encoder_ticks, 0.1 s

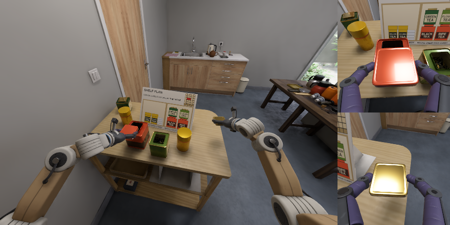R joints 26 15 -1 92 -26 -58 121, 610 -328 1033, 82 1 -58, 1 -100 -1, 65, tips 0 -49 146, 0 32 147. L joints 17 23 -13 116 -43 -62 148, 516 220 1039, 80 -17 -58, -21 -98 -1, 75, tips 0 48 146, 0 -44 146. Torso joints 613. Base. Head 0 38. Camera 100 -4 1496, 79 0 -62, 0 -100 0
2339,2221,2035,3090,1755,1386,3422,65,0,-49,146,0,32,147,2241,2308,1900,3364,1562,1339,3727,75,0,48,146,0,-44,146,613,0,0,2048,2048,2479

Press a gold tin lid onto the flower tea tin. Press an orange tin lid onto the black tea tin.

2339,2221,2035,3091,1756,1385,3422,50,0,-17,141,0,-9,130,2241,2309,1901,3363,1560,1340,3728,61,0,16,141,0,-1,134,613,-1,-3,2050,2048,2479
